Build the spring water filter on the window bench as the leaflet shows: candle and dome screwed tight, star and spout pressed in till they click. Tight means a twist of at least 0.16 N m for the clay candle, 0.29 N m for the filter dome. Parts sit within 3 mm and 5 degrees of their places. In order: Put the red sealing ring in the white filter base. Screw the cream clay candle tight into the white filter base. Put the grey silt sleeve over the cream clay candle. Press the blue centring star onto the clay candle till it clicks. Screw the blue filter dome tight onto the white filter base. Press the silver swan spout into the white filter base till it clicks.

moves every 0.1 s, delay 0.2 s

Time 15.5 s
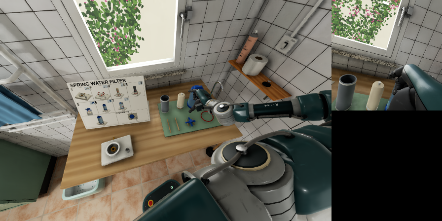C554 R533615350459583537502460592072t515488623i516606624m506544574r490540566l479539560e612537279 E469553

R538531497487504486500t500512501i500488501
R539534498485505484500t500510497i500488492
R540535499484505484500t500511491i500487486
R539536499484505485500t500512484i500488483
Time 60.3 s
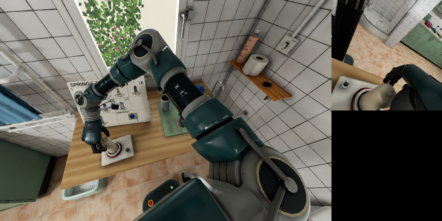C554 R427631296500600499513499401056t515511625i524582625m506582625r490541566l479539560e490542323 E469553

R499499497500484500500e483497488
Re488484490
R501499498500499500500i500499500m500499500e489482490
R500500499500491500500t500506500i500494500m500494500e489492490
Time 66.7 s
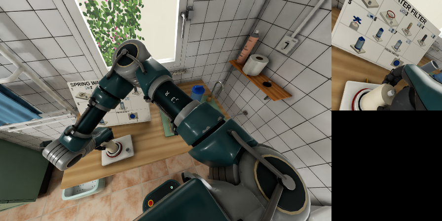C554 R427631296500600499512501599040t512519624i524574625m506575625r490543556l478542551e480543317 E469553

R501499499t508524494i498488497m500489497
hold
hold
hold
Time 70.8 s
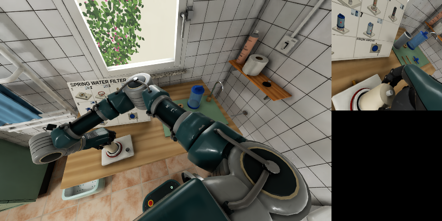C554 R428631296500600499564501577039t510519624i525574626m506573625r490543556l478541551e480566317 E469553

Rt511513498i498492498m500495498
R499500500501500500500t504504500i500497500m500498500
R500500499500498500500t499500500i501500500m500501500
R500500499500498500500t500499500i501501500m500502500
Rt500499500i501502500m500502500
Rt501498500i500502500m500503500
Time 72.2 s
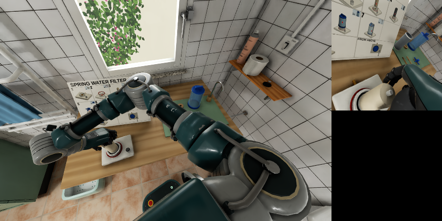C554 R428631296501600499563501578056t514511624i524583626m506582625r490541561l479539556e480566317 E469553

R519462511500495500500t500495500i500505499m500506500
R534472522500489500500t500491500i500509499m500510500r500501501e532437519
R546485531500483500500i500508500r500501501l501500501e543427519
R550492536500478500500r500501501e555442520
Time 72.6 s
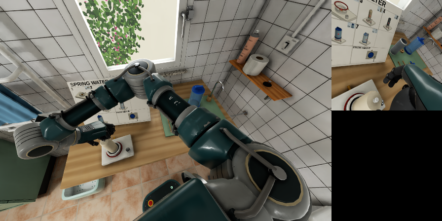C554 R431617298500600499560501580057t515511624i524584626m506583625r490539564l478539559e484554320 E469553

R548498536500475499500m500501500
R546501537500473499500
R544503538500473500500
R543504538500473500500
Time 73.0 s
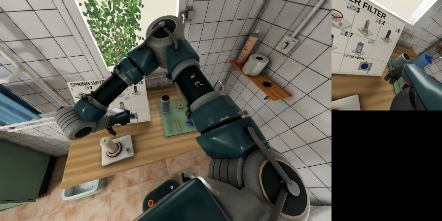C554 R450613312500600499535501594074t515503624i524592625m506591625r490540566l479539560e504533329 E469553

R541504539501473500500
R540505539501472500500
R538505541500472500500e591517489
R538506542500473500500e589526481
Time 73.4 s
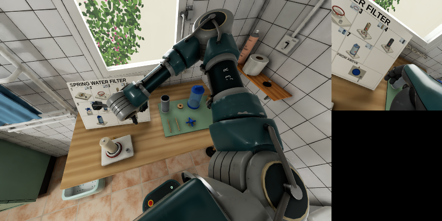C554 R467615328500600499498501600074t515502624i524592625m506591625r490540566l479539560e536532334 E469553

R537507544501473500500e580532475
R536507546501473500500e568528471
R535507547501475500500
R533507549500479501500
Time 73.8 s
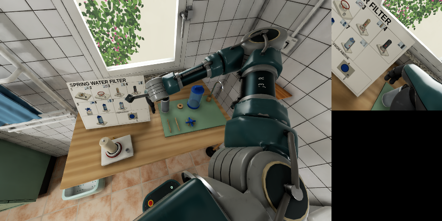C554 R481618345500600498460501592074t515502624i524592625m506591625r490540566l479539560e570541328 E469553

R528506544500486501500e521513486
R521504535501492501500
R513503520
R505500508
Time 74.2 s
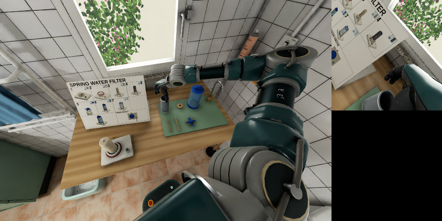C554 R494620365499600498435501576074t515502624i524592625m506591625r490540566l479539560e585546319 E469553

hold
hold
hold
hold
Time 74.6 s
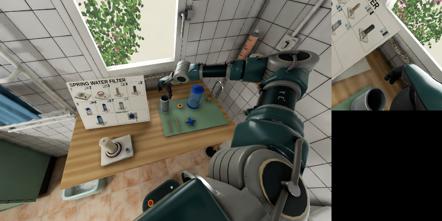C554 R497621370499600499433500574074t515502624i524592625m506591625r490540566l479539560e586548318 E469553

hold
R499499498
R498499498
hold
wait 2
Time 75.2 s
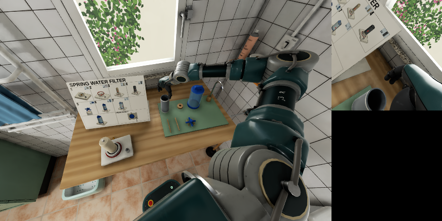C554 R497621370499600499433500574074t515502624i524592625m506591625r490540566l479539560e586548319 E469553

R501507498
R501515497
R501523497
R500525498t500505500i500498500m500497500
R500522498t500510500i500492500m500492500
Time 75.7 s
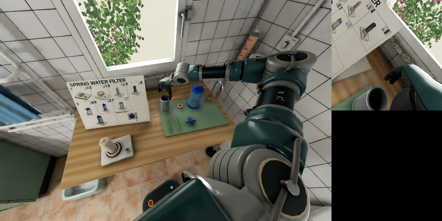C554 R497624370499600499433500575074t515502624i524592625m506591625r490540566l479539560e586549319 E469553

R500516498t500514500i500488500m500488500
R500508498t500506500i500488500m500489500
Rt500504500i500495500m500495500
Rt500502500i500499500m500499500
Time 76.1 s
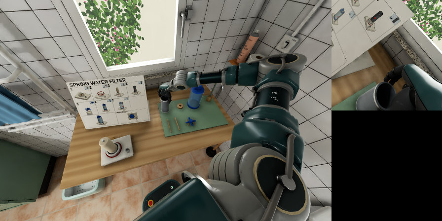C554 R497633370499600499433500574058t515511624i524584626m506584625r490540566l479539560e584551320 E469553

Rt501510500i500498500m500498500r500500499l500500498
Rt501517498i499494499m500494498r500500497
Rt501518498i499492499m500492498l501500497
Rt501518497i499490499m500490498r500500497
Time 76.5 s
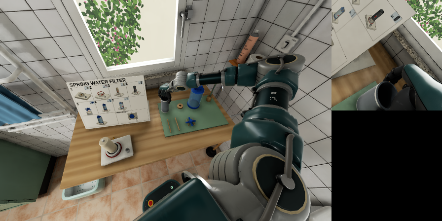C554 R498633370499600499433500575053t515513624i524581626m506581625r490540566l479539560e584551320 E469553

Rr500500497l501500497
hold
R499496498r500500497l500500498
R499489498r500501497l500500498
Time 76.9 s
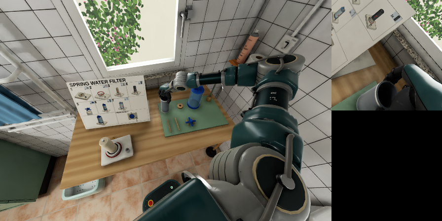C554 R498633370499600499433500575051t515514624i524580625m506580625r490540562l479539556e584551320 E469553

R497478494
R493468486i499491499r500501498l500501498e506491495
R485462474500499500500e506489495
R477460464e500489499
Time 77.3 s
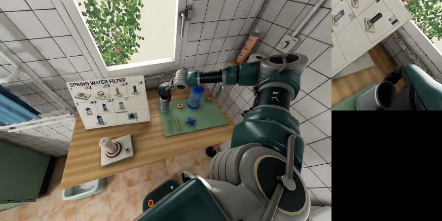C554 R497629369499600499433500575051t515514624i524580625m506580625r490540558l479539554e585550319 E469553

R471462456r499501499l500501499e494490503
R466465453500498500500e487488508
R463470451e481485512
R461473451499498500500r500501499l500501499
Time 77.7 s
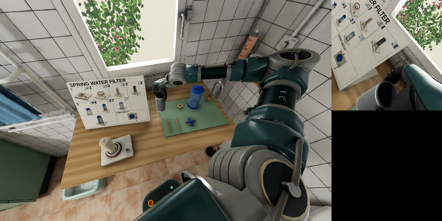C554 R489614357499600499433500574051t515514624i524580625m506580625r490541557l479541552e585546319 E469553

R460475451499498499500
R458477452
R456479452500498500500e450477518
R454480453500498500500e444475516
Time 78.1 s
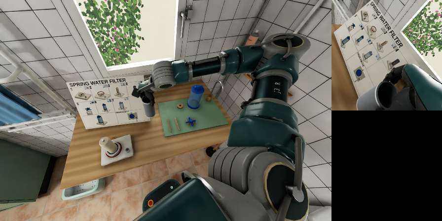C554 R475603337499600499431500572051t515514624i524580625m506580625r490542556l478542551e574539325 E469553

R453481454500498500500e439475512
R451482456500498500500e436478507
R450484458500498500500e434481502
R449486459500498500500e433483496
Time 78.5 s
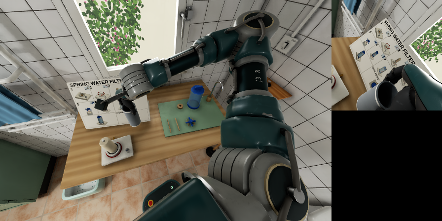C554 R457595319500600499429500570051t515514624i524580625m506580625r490542556l478542551e551530332 E469553

R451489462e438487493
R456494467e445492490
R465499476500499501500e458498491
R477504484
